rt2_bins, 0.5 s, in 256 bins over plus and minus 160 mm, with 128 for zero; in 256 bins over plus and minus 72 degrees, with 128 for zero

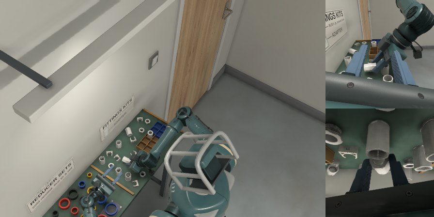R 464 -105 42, 63 -7 -77, -11 98 -18, 32. L 444 38 171, -1 -100 0, -96 1 -26, 44. Base. Camera -111 683 1764, 29 -55 -78, -83 -55 8

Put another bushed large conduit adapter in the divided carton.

0 117 60 169 103 130 124 197 128 128 128 128 128 128 152 128 128 128
